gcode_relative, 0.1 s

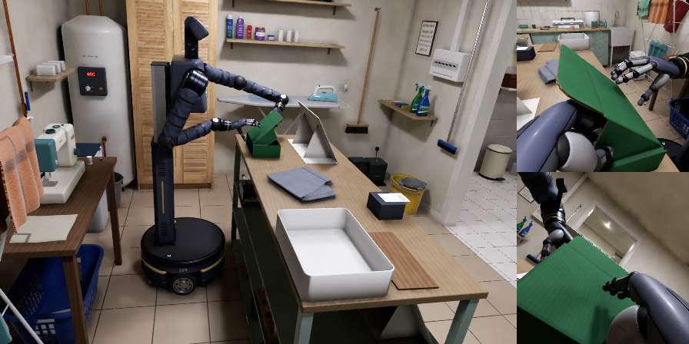R 394 -13 116, 76 2 -65, 65 1 76, 96, tips 15 -13 123, 21 104 125, 4 107 126, -13 107 121, -28 104 102. L 501 115 122, -60 -10 -79, -5 99 -9, 0, tips 16 -39 123, 22 -52 126, 4 -51 126, -13 -47 122, -28 -49 110. Base. Camera 55 -2080 769, 17 90 -40, 98 -16 7

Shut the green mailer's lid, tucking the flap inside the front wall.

T1 G91 G1 X8.0 Y4.3 Z-2.1 A0.2 B0.4 C-0.4 S96.0
